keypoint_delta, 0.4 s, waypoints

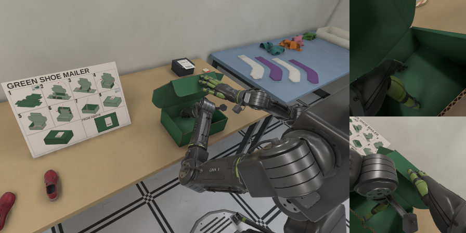R 228 559 760, -37 86 36, -62 -51 60, 33, tips 57 104 74, 27 143 97, 4 161 92, -18 151 89, -40 120 88. L 172 720 769, -1 100 1, 29 1 -96, 96, tips 15 12 123, 21 -106 124, 4 -108 125, -12 -107 122, -28 -103 103. Base. Camera 1516, 8 66 75, 99 -12 0

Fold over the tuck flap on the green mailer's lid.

R496509506504501494511513489t500500500i500496505m500489514r500492510l500502498 L499507502503497493503504493t500500500i500500500m501505502r500501500l500498499 B500500500
